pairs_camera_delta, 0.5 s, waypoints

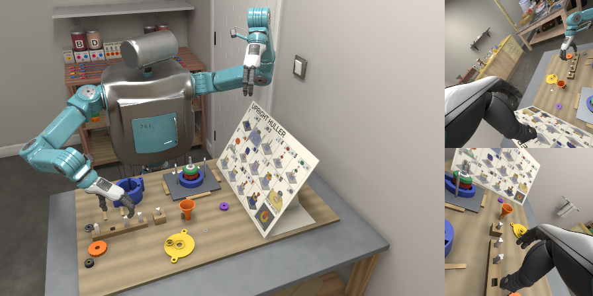R -340 202 1062, 0 80 60, 97 13 -18, 75, tips 15 2 124, 24 92 125, 6 92 125. L 89 -204 1089, -1 83 56, 14 -55 82, 68, tips 15 -5 124, 23 -88 126, 7 -88 125. Base. Camera 881, 1 -83 -55

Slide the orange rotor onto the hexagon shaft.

R: position x=-57 y=+85 z=-28 rotation rx=-3.4 ry=-4.5 rz=-2.0 grip=-1 thumb thumb_x=+0 thumb_y=+0 thumb_z=+0 index index_x=+0 index_y=+0 index_z=+0 middle middle_x=+0 middle_y=+0 middle_z=+0 | L: position x=+0 y=+0 z=+0 grip=+1 thumb thumb_x=+0 thumb_y=+0 thumb_z=+0 index index_x=+0 index_y=+0 index_z=+0 middle middle_x=+0 middle_y=+1 middle_z=+0 | base forward=+0 left=+0 turn_left=+0.0
